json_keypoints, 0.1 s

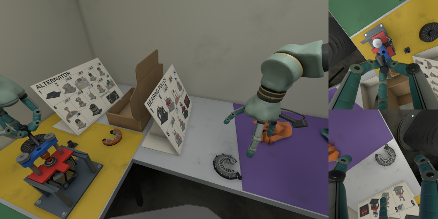R 392 -344 1028, 0 0 -100, 0 100 0, 142, tips 0 -82 147, 71 41 147, -71 41 147. L 428 317 1115, 0 0 -100, 42 91 0, 12, tips 0 16 146, 11 -7 145, -11 -7 145. Base. Camera 110 -13 1390, 78 -12 -62, -15 -99 0
{"right": {"points": [392.3, -344.2, 1147.7, 392.2, -425.1, 1027.5, 392.2, -263.0, 1027.9], "thumb": [0.0, -81.8, 146.7], "index": [70.7, 40.8, 146.7], "middle": [-70.7, 40.8, 146.7]}, "left": {"points": [427.6, 317.1, 1234.7, 434.7, 331.3, 1114.6, 421.2, 302.0, 1114.7], "thumb": [0.0, 16.4, 146.2], "index": [11.2, -6.8, 145.3], "middle": [-10.8, -7.1, 145.3]}, "base": [0.0, 0.0, 0.000]}

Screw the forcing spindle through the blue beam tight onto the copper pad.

{"right": {"points": [392.5, -344.3, 1147.7, 392.3, -425.1, 1027.5, 392.3, -263.0, 1027.9]}, "left": {"points": [427.1, 318.4, 1231.5, 431.7, 327.3, 1111.5, 423.0, 308.6, 1111.5], "thumb": [0.0, 3.5, 140.1], "index": [0.0, 1.9, 138.3], "middle": [0.1, 2.6, 137.5]}, "base": [0.1, -0.1, 0.000]}
